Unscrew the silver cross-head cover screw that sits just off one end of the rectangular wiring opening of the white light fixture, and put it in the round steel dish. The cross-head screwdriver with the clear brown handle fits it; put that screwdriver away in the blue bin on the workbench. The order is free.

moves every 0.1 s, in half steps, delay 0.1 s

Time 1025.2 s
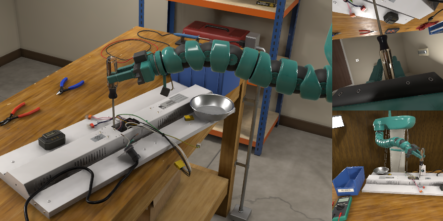C529 R464645557405533501499499400025e578633546

R508510497503482499500
R509510495503480499500
R509510495504478500500
R509510493504478500500
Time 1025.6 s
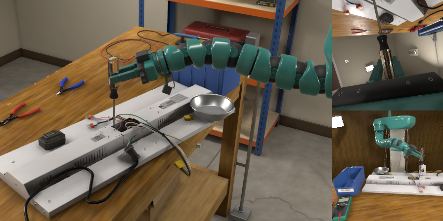C529 R465645556405530487513500401025e579633552

R511510494506476502500
R514510493506474502500
R514512493506476502500
R510510496506482502500
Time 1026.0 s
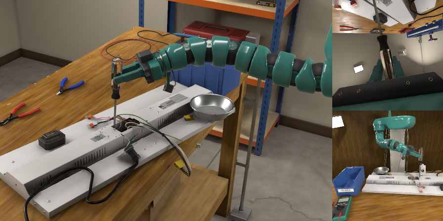C529 R467645555408526472530503405025e580633557

R506510496
R503508497503496497500
hold
hold
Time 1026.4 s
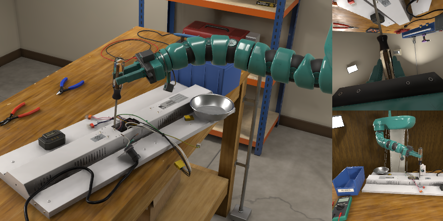C529 R468645555409525467536505407025e579631559

hold
R504506500
R508504501
R508496501
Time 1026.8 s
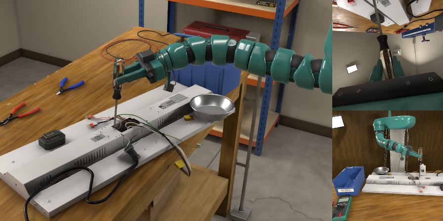C529 R468645555409525467536505407025e579631559

R502490501501504496500
R489488500499516493500
R481492499496532490500
R479494498497542490500
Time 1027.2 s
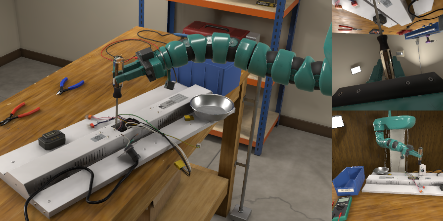C529 R467644556408529473529503404025e580631558

R484496502497546492500
R487498506497548492500
R493500508498554495500
R496498505501560498500e477512396
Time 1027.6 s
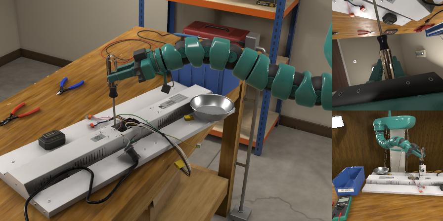C529 R463644557407535503497500400025e576635544

R502498501502562501500
R509496499502560505500e474496399
R518496499503560508500e479492403
R520496497502558512500e477476407
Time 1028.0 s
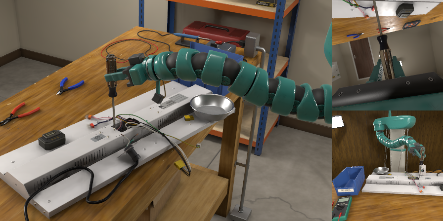C529 R464644558416534542455500411025e571636523

R524496499502552512500e477460413
R524494495502542512500e479452433
R519498495501526509500e490468461
Re495484485
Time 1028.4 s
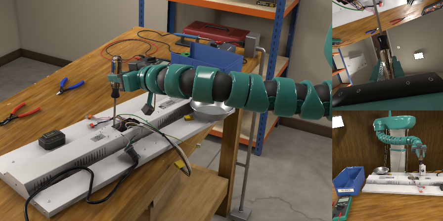C529 R467644557432527568429496430025e567630507

R506498500
R504496500500502500500
hold
hold
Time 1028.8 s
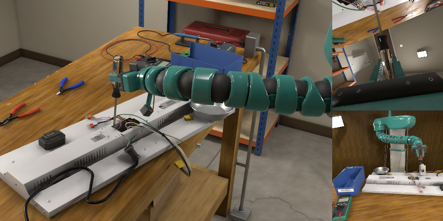C529 R468644557433527570427495432025e566628505

R503498499
hold
hold
R503500499
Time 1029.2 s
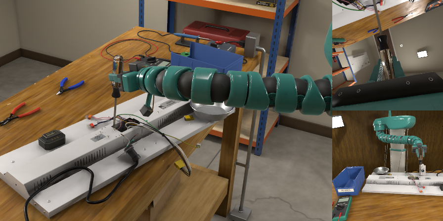C529 R468644557434527570427495432025e566627505

R503504499
R503510499
R503514499500498500500
R500510500501494498500
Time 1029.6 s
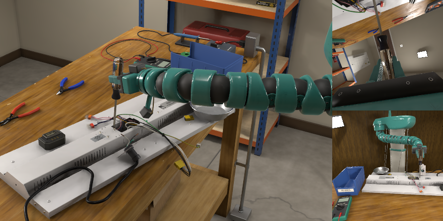C529 R468645557433527570427496432025e566627505

R496510500500488496500
R493510501499480493500
R490510503499476491500
R490510503501474492500
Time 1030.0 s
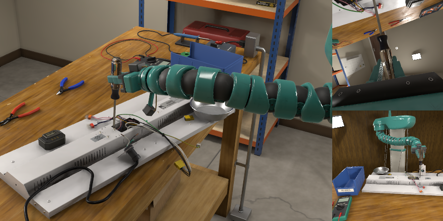C529 R466645557427529562435497424025e568632507

R490510503501474492500
R493510501501472492500
R493510501500472494500
R495510502500474494500
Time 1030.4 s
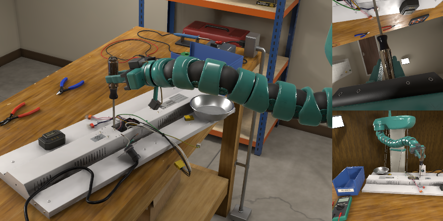C529 R464645557418533547450499413025e570636516

R495510502502478494500
R497510501501478496500
R499510502501480496500
R499510502501480498500
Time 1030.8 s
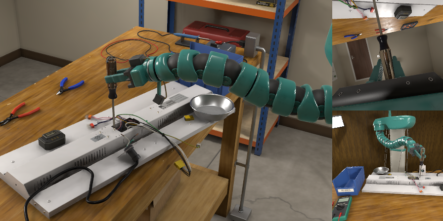C529 R463645557412535533465499406025e572638525

R500510500501480496500
R500510500501482498500
R500510500503482499500
R501510498503482499500
